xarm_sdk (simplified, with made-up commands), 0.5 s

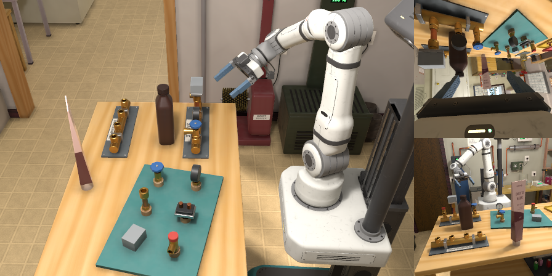R 372 -226 260, 74 41 -52, -46 89 4, 110. Base. Camera 371 989 1035, 4 -77 -64, -100 -6 0
arm.set_servo_cartesian([372.3, -225.8, 259.9, 175.7, 58.3, -156.1])
arm.set_gripper_position(850)
base.move(0.0, 0.0, 0.0)

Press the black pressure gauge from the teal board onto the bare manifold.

arm.set_servo_cartesian([377.7, -204.9, 251.6, 176.6, 52.5, -151.3])
arm.set_gripper_position(541)
base.move(0.1, 0.0, 0.0)
